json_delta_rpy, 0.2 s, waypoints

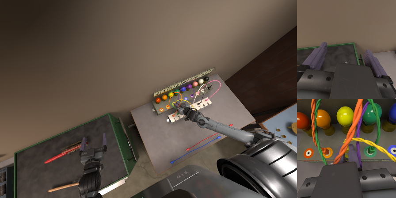R 383 -368 114, 78 10 -62, 13 -99 0, 13. L 351 246 350, 91 -12 -40, -21 -96 -18, 94. Base. Head -25 68. Camera 211 -24 987, 33 -16 -93, -42 -91 0

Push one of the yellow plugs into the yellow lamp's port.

{"right": {"position": {"x": 0.3, "y": 0.9, "z": -4.1}, "rotation": {"roll": -0.3, "pitch": -0.6, "yaw": 0.0}, "grip": 0.00}, "left": {"position": {"x": 0.0, "y": 0.3, "z": 0.1}}, "base": {"forward": 0.0, "left": 0.1, "turn_left": 0.0}, "head": {"pan": 0.1, "tilt": 0.0}}
